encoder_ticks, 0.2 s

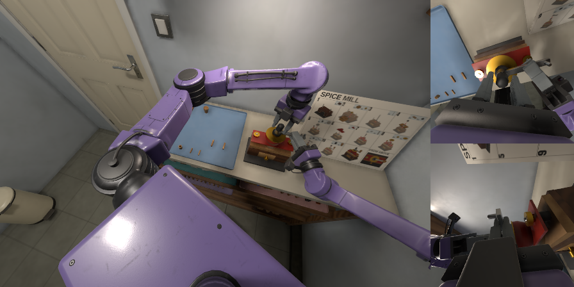R joints 90 36 57 105 131 -46 -110, 573 14 179, 67 74 0, 0 0 -100, 7. L joints 90 25 97 82 -50 -120 -86, 547 75 213, 0 0 -100, -9 -100 0, 38. Torso joints 811. Base. Head 40 58. Camera 103 44 662, 41 34 -85, 64 -77 0
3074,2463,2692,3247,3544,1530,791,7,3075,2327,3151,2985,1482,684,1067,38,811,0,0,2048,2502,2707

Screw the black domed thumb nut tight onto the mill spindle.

3074,2463,2691,3248,3544,1530,791,0,3125,2330,3083,2984,1500,745,1406,38,811,0,0,2048,2502,2707
